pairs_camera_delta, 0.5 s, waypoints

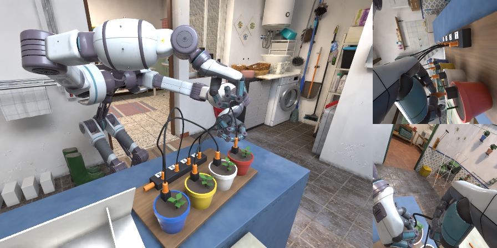R 148 -55 613, 17 92 34, 95 -7 -29, 0, tips 24 48 134, 28 65 136, 9 55 79. L 185 60 665, 26 73 -63, 94 -4 35, 0, tips 24 -44 133, 27 -69 135, 9 -55 79. Base. Camera 455, 0 -92 -39

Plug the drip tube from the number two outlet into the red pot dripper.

R: position x=+0 y=+0 z=+0 thumb thumb_x=+4 thumb_y=+23 thumb_z=-15 index index_x=+5 index_y=-21 index_z=-15 middle middle_x=+0 middle_y=+0 middle_z=+0 | L: position x=+0 y=+5 z=+2 thumb thumb_x=+4 thumb_y=-21 thumb_z=-12 index index_x=+4 index_y=+18 index_z=-12 middle middle_x=+0 middle_y=+0 middle_z=+0 | base forward=+0 left=+0 turn_left=+0.0
